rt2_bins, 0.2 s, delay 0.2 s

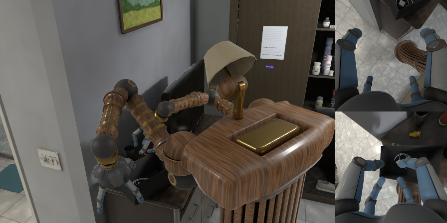R 564 146 1376, 39 31 -87, -57 -65 -49, 60, tips 0 -40 179, 40 0 178, 0 40 179, -40 0 179. L 233 464 1479, 33 -23 -91, 33 -88 34, 195, tips 0 110 179, 110 0 179, 0 -110 179, -110 0 179. Camera -629 822 2220, 74 -53 -42, -60 -80 -4

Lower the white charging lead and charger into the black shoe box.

1 128 128 128 128 128 128 176 128 128 128 128 128 128 128 128 128 128 128 128 128 128 128 128 128 128 0 128 128 128 128 128 128 128 128 128 128 128 128
